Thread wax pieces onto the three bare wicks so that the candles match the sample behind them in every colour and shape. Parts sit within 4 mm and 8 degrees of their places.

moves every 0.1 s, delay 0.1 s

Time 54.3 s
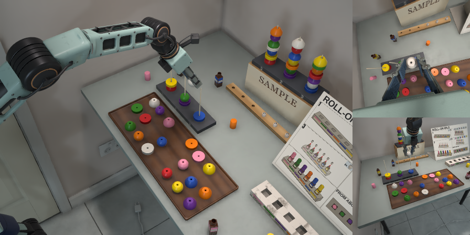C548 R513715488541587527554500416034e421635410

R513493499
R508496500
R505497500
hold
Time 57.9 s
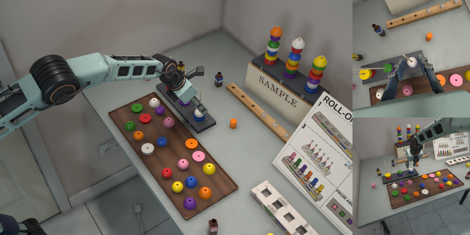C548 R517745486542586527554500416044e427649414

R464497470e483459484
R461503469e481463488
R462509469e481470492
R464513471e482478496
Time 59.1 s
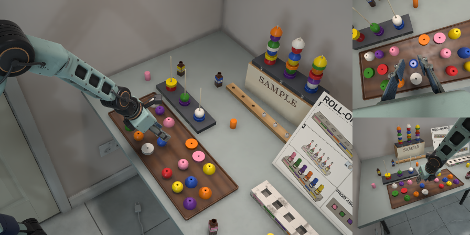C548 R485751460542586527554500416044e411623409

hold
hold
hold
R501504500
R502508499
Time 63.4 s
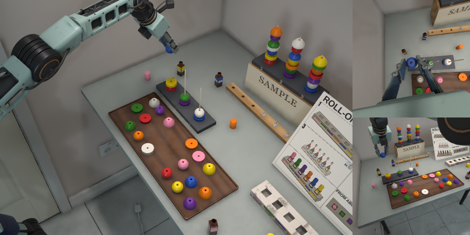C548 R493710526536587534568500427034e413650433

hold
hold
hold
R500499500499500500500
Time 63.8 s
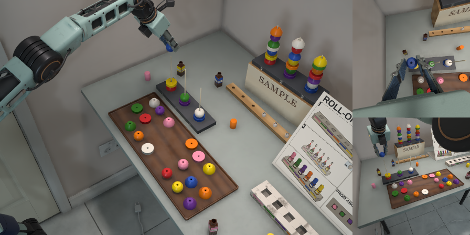C548 R493710527537586534568500427034e413652434

R500500500
hold
hold
R499506499501500500500
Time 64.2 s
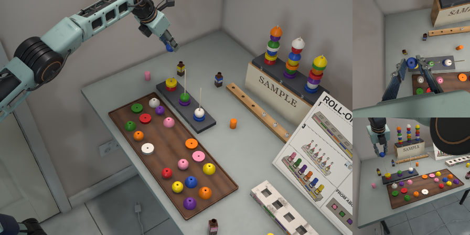C548 R493710527537587534568500427034e413653435

R499514498502500501500
R500515498
R500513499
R499511500
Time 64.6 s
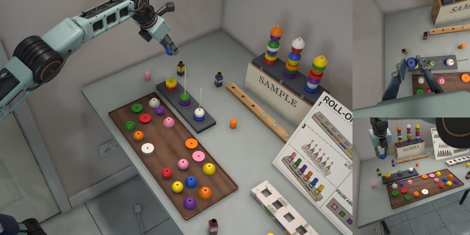C548 R493714527536586535568501427034e414651433

R500510500
R500515500
R500524500
R500535500
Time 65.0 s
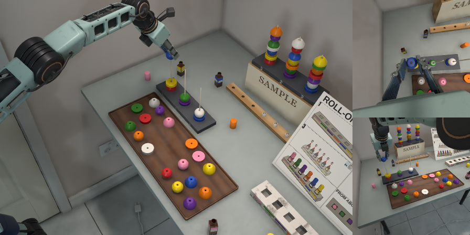C548 R493719527536587535568502427034e414652433

R500542500
R499543500
R499538500
R499529500
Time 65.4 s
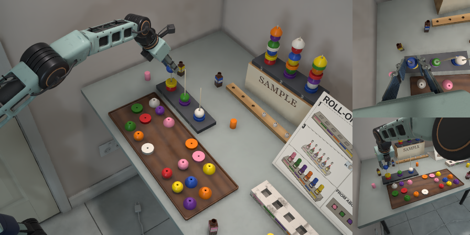C548 R493736527536587535568502426034e416657434

R500523500
R500515500
R500509500500500500518
R500504500
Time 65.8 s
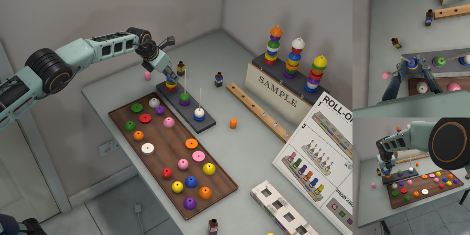C548 R493747527536587535568501427033e417662435

R500501500
hold
hold
hold
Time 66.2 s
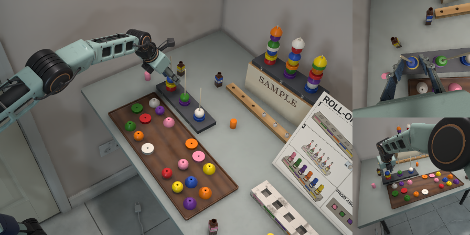C548 R493748527536586535568501427052e417663435

R500492500e503497496
R500483500e502492495
R498477496
R494476491
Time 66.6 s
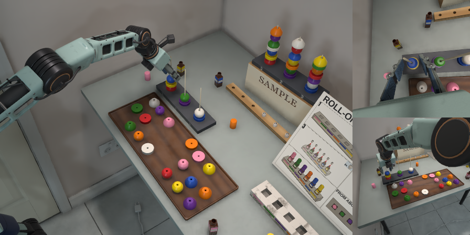C548 R493743527536586535568501427052e417661434

R494479480500499500500
R496486469
R502495460500498501500
R508503454499496501500
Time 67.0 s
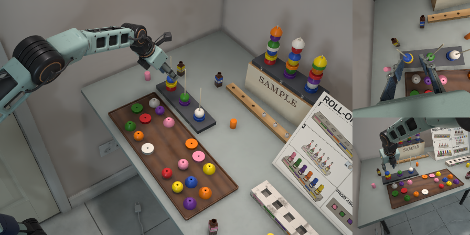C548 R491735516536586536569501427052e417646427

R513510452499496501500
R515513453500496501500
R515514455500495500500
R514514455499495500500
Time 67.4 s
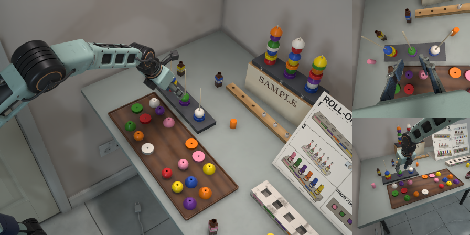C548 R497741493534586538574501433052e424638408

R514514454499496500500
R515514454500496501500
R517513455500497501500
R518511460500498500500
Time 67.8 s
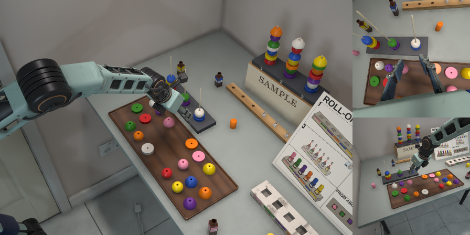C548 R503746475532587539577500437052e429639397

R516509468500498500500
R514508475
R511506481
R507504486
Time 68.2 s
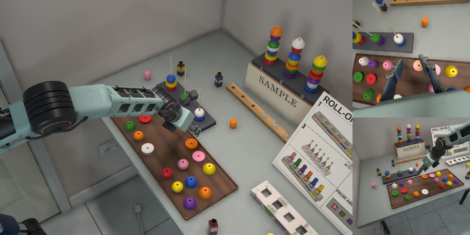C548 R510750462531586540579500438052e433642385

R504503491
R503502494
R501501497
hold
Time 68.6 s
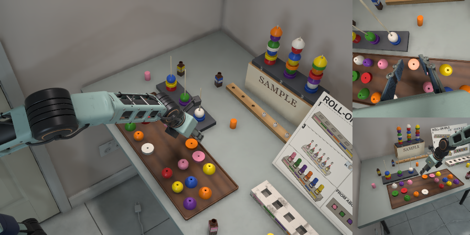C548 R512751458531586540579500438052e434644382

hold
R501500500
hold
R500500500
hold
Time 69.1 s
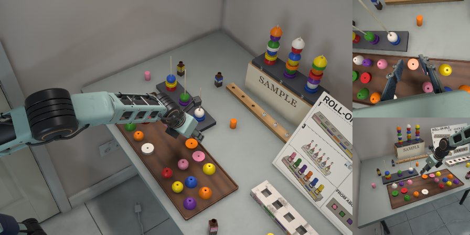C548 R512751458531587540579500438052e434644381

hold
R499504500
R499509499
R499515499
R499518500
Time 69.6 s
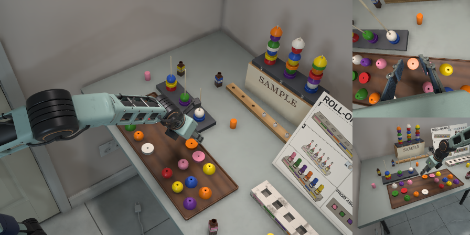C548 R512754457531587539579500438052e435645382

R500517501
R500513500
R500509499
R500505500
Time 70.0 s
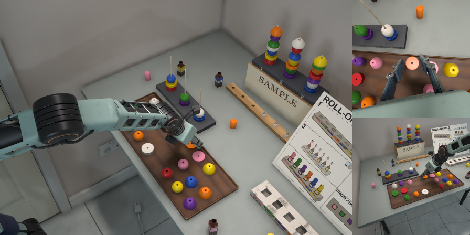C548 R511760457531587540579500438052e436649383

hold
R500501500
R500500500499500500487
R500500500
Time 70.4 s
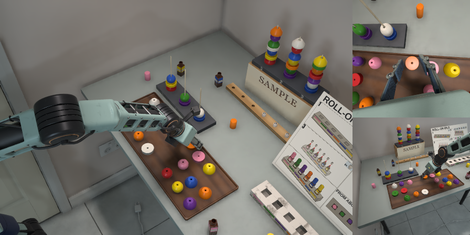C548 R512761458531587539579500438052e437650383

R500500500500500500500
hold
R500498500
R500490500
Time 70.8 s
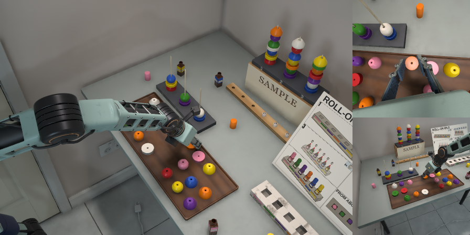C548 R512761458531587539579500438040e437649383

R500480501e496490494
R500469505
R499461511500501500500
R498457522500503500500
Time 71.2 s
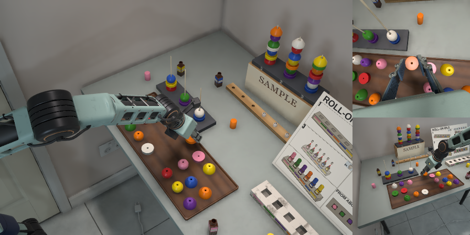C548 R512751459531587539578500438040e435645382

R496458532500505500500
R496461537500506500500
R496463539500508500500
R496464540499509500500
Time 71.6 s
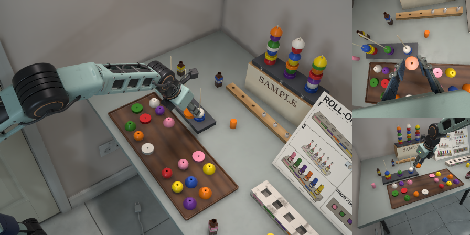C548 R510733473534587537573500432040e429636391

R495465542499508500500
R496466543500508499500
R496469543500507499500
R496475538500504499500
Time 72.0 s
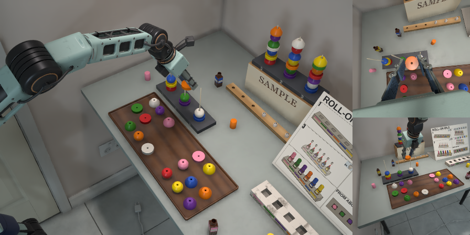C548 R508717491538587532564500423040e422635407

R497481532500502499500
R499486524
R499490518500501500500
R500494512
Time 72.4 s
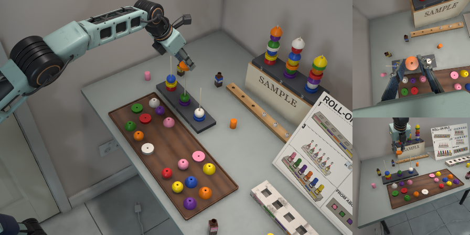C548 R506709504539587530562500421040e419640418

R500497507
R500498504
R500499502501500499500
hold
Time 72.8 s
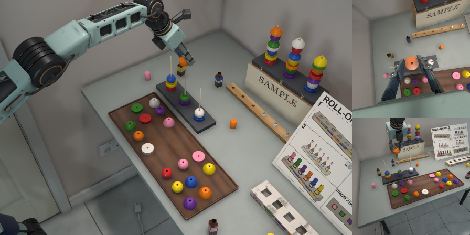C548 R506708507539587530561500421040e419643422

hold
hold
hold
R500507499500500501500
R500515499500500502500
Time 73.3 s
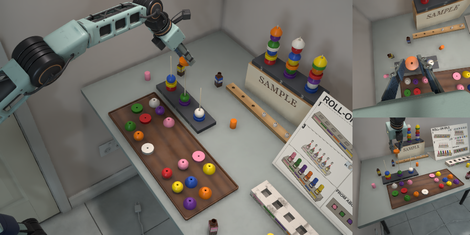C548 R506708507540586531561500421040e419643421

R501518499
R501515500
R500511500
R499510500
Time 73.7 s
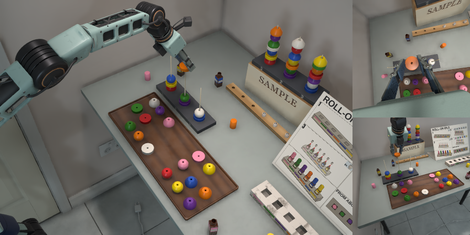C548 R506715507538587531561501421040e420645422

R499514500
R500522500
R500534500
R499542500e508515501
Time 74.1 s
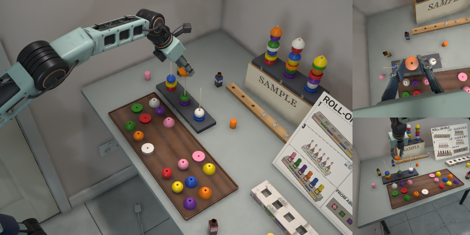C548 R506721507538587531561501421040e421647422

R499543500
R500539500
R499531500
R499523500
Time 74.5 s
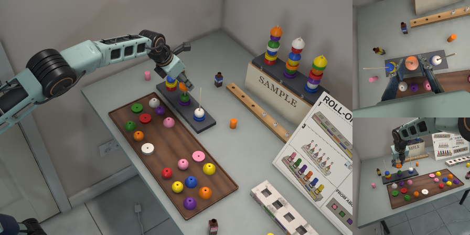C548 R506741507538587531561501421040e424655423

R500515500
R500509500499500500510
R500504500
R500501500
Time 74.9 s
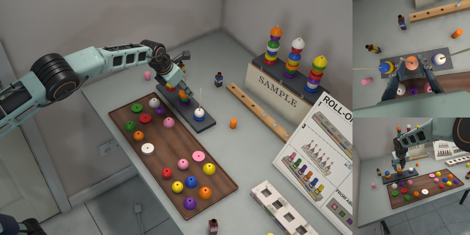C548 R506747507538587530561500421040e424657424

hold
hold
hold
R500491500
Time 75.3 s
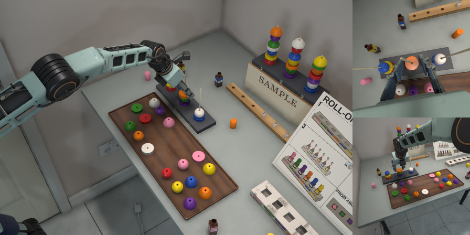C548 R506748507539587530561500421050e424658424

R500483499
R497479495
R493481488501500501500
R490485474501501501500
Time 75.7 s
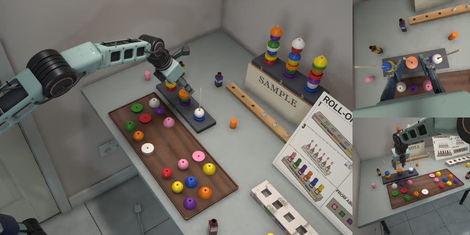C548 R505741506539587530561500421050e423653423

R489490459500504500500
R494495449499507500500
R500499447499510501500
R505502447500513501500
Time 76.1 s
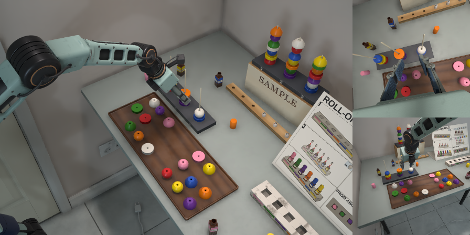C548 R502737487541587528555500416050e420636413

R508502447500515500500
R510502447499516500500
R510503447499517500500
R509504447499518500500
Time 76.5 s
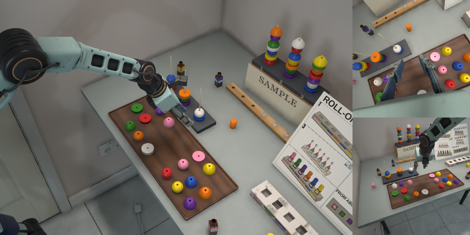C548 R505738464546587518535501406050e416628408

R508505446499518500500
R506506447499517500500e497495497
R504507446499517500500e498496497
R502509446499516500500
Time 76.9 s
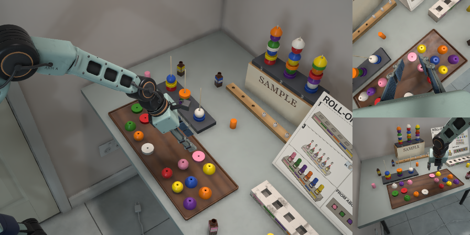C548 R508740440549587505508501400050e413624407

R500511447499514500500
R499512449499511500500
R499513451500509500500
R499512458500505500500
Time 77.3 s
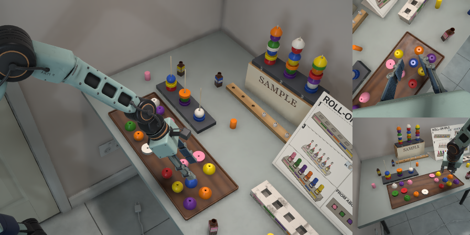C548 R509745417549587495489500401050e413623405

R499511465499503500500
R499508475
R500506482
R500504488
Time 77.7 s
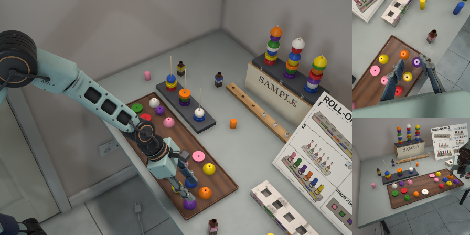C548 R508750403549587493485500401050e416624402

R500503493
R500502497
R500501498
hold
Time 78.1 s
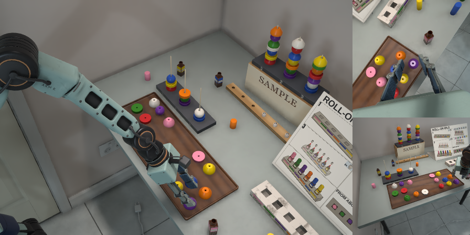C548 R508751400549587492485500401050e417624400

hold
hold
R500504500
R500509500
R500515500
